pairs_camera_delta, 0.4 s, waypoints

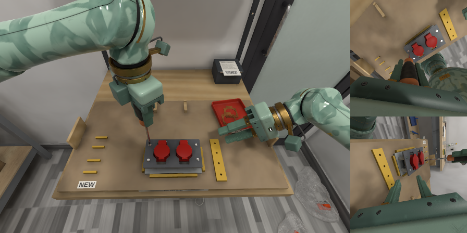R 144 53 451, -82 38 43, -57 -51 -64, 42. L -75 -1 380, -1 64 77, 66 58 -48, 30. Base. Head 0 50. Camera 499, 0 -64 -77

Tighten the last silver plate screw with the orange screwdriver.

R: position x=+0 y=+0 z=+0 | L: position x=-1 y=-1 z=+0 rotation rx=+0.0 ry=-35.3 rz=-42.4 grip=-30 | base forward=+0 left=+0 turn_left=+0.0
